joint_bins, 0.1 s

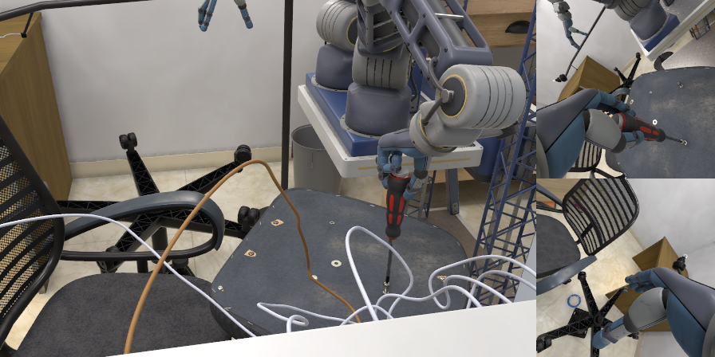R joints -19 -14 11 132 -29 32 50, 521 8 951, 0 0 -100, 100 0 0, 81, tips 13 -10 103, 18 89 104, 3 90 105, -11 90 102. L joints 61 44 -32 75 -147 -107 13, 335 579 865, 2 -4 -100, -30 95 -5, 21, tips 12 -21 104, 19 -53 105, 4 -55 105, -8 -36 47. Torso joints 359. Camera 651 1224 1289, -16 -84 -51, -98 18 1

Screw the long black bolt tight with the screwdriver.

128 128 128 128 128 128 128 255 128 128 128 128 128 128 128 128 128 128 128 128 127 122 121 142 148 141 153 19 128 128 128 128 128 128 128 128 128 128 128 128 128
